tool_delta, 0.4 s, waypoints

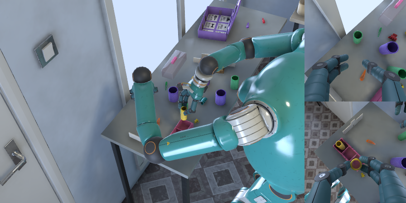R 22 1249 1058, -41 91 -10, -27 -1 96, 18, tips 0 -17 145, 12 17 146, -12 18 146. L -149 1268 1166, -7 91 41, 99 0 17, 31, tips 0 25 145, 12 -24 147, -12 -23 147. Base. Camera 1396, -7 75 66, 100 9 0

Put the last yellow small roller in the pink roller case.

R530473523503501494486t500509496i500493498m500493498 L499500500500500500499t500500500i500500500m500501500 B500500500
